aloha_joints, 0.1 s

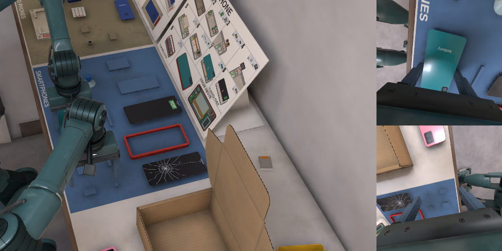R joints 145 66 -123 125 -63 94 -36, 330 -275 133, 0 -1 -100, -100 0 0, 92. L joints 114 16 -108 115 -72 71 3, 333 8 21, -1 0 -100, 100 1 -1, 75. Torso joints 248. Base. Camera 210 -1015 1151, 28 60 -75, 94 -35 8
[1.991, 0.273, -1.884, 2.007, -1.259, 1.237, 0.051, 0.68, 2.526, 1.148, -2.144, 2.186, -1.101, 1.643, -0.625, 0.84, 0.248, 0.000, 0.000, 0.000]

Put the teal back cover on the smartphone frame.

[1.990, 0.272, -1.885, 2.007, -1.261, 1.235, 0.052, 0.82, 2.526, 1.148, -2.144, 2.186, -1.101, 1.643, -0.625, 0.84, 0.248, 0.000, 0.000, 0.000]
